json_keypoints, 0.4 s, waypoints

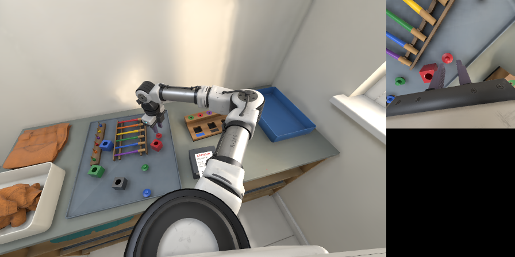R 720 135 889, 2 0 -100, 87 -49 1, 28. Base. Camera 246 -6 1464, 62 -5 -78, -7 -100 0
{"arm": {"points": [718.5, 134.8, 1009.4, 699.7, 146.4, 889.1, 741.1, 122.8, 889.8]}, "base": [0.0, 0.0, 0.000]}

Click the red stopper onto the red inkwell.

{"arm": {"points": [711.8, 140.2, 971.7, 691.9, 151.7, 851.6, 733.4, 128.5, 851.9]}}
